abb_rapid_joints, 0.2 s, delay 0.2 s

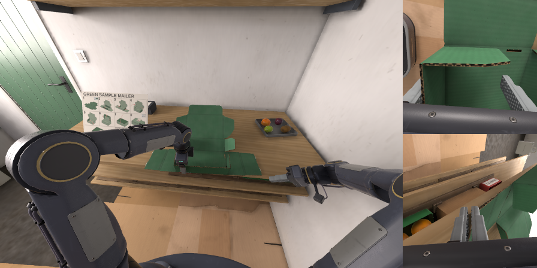R joints 17 22 -18 99 41 72 -59, 447 -273 882, 22 74 -63, -17 67 73, 5. L joints -22 23 -3 98 -28 56 -55, 488 138 904, 22 1 -97, 97 5 22, 94. Torso joints 383. Base. Camera 59 21 1416, 79 7 -61, 10 -100 1
T_ROB_R: MoveAbsJ [17.2,22.0,-18.0,98.9,41.2,71.9,-58.7], vmax, fine, tool0;
T_ROB_R: g_MoveTo 4.5;
T_ROB_L: MoveAbsJ [-22.2,23.4,-3.3,98.4,-27.9,55.6,-54.9], vmax, fine, tool0;
T_ROB_L: g_MoveTo 94.1;
Set_torso [383.4];
Set_base [0.0,0.0,0.0];

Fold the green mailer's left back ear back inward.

T_ROB_R: MoveAbsJ [9.6,20.7,-14.9,93.0,31.5,74.1,-57.7], vmax, fine, tool0;
T_ROB_R: g_MoveTo 19.0;
